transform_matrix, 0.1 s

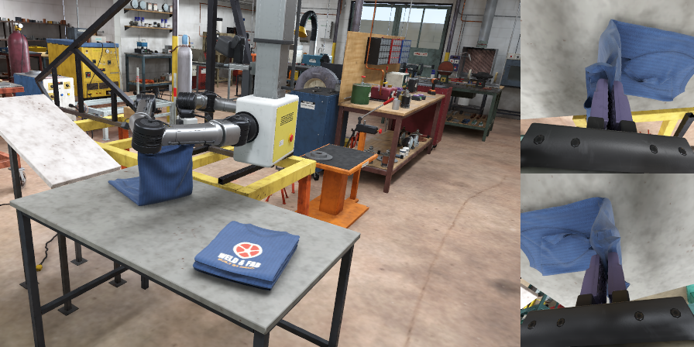R 318 153 279, 0 0 -100, -90 44 0, 7. L 401 325 279, 0 0 -100, 90 -44 0, 5. Base. Camera -681 1681 762, 36 -87 -32, -91 -40 7
right matrix: -0.437 -0.899 -0.003 0.318 -0.899 0.437 -0.001 0.153 0.003 0.002 -1.000 0.279; gripper: 0.007
left matrix: 0.439 0.899 0.003 0.401 0.899 -0.439 -0.003 0.325 -0.001 0.004 -1.000 0.279; gripper: 0.005
base: 0.000 0.000 0.000

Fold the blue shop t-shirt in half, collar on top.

right matrix: -0.429 -0.903 -0.003 0.323 -0.903 0.429 -0.001 0.152 0.003 0.002 -1.000 0.279; gripper: 0.004
left matrix: 0.431 0.902 0.003 0.405 0.902 -0.431 -0.003 0.326 -0.001 0.004 -1.000 0.279; gripper: 0.002
